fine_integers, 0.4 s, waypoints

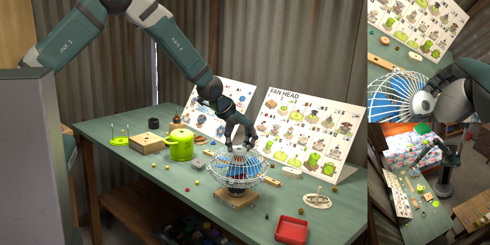R 216 -588 186, 1 0 -100, 22 -97 0, 40, tips 15 18 124, 21 72 125, 4 74 125. Base. Camera -730 -296 615, 94 -11 -33, -12 -99 0
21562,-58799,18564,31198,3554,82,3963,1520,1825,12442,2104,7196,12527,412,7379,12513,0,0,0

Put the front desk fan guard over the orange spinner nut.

21559,-58805,18370,31175,3751,-1,4704,1505,1346,12456,2142,7669,12555,390,7849,12533,-28,0,-3
